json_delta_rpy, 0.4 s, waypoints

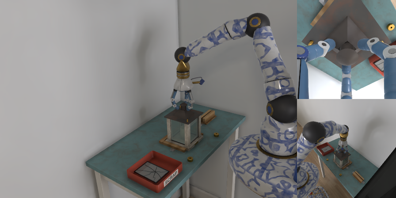R 503 -10 195, 0 1 -100, -28 96 1, 44, tips 0 -30 147, 26 15 146, -26 15 146. Base. Camera -167 1001 773, 61 -69 -40, -77 -64 -7

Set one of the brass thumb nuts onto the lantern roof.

{"arm": {"position": {"x": 0.1, "y": 0.0, "z": 13.8}, "thumb": {"thumb_x": 0.0, "thumb_y": 0.2, "thumb_z": 0.0}, "index": {"index_x": -0.1, "index_y": -0.2, "index_z": 0.0}, "middle": {"middle_x": 0.1, "middle_y": -0.1, "middle_z": 0.0}}, "base": {"forward": 0.1, "left": 0.1, "turn_left": 0.0}}
